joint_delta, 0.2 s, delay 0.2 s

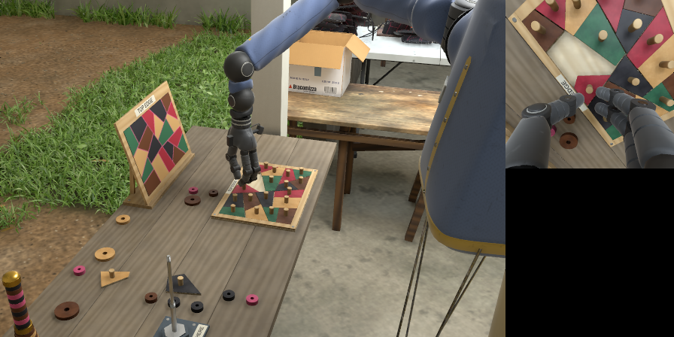R joints 95 60 -121 108 -63 -7 0, 660 -444 63, 1 0 -100, -72 70 -1, 18, tips 0 -21 177, 15 20 178, -15 20 178. Torso joints 834. Base. Camera 358 1130 966, 15 -87 -48, -99 -17 0

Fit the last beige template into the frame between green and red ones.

R521434498497492522471501t500500500i500500500m500500500 T498 B500500500
